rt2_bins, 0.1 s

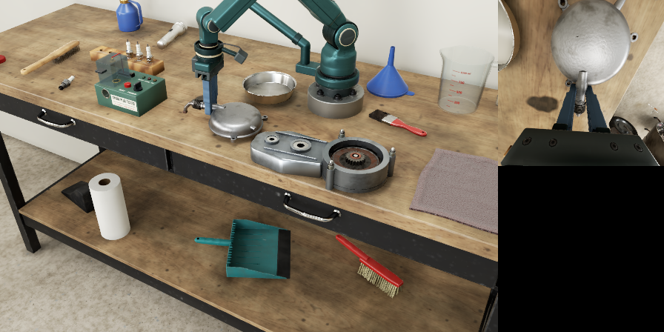R 232 -241 44, 0 -4 -100, 99 15 0, 17. Camera 1181 468 694, -69 -44 -58, -52 85 -3

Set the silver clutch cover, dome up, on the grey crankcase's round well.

0 130 133 143 129 128 131 254
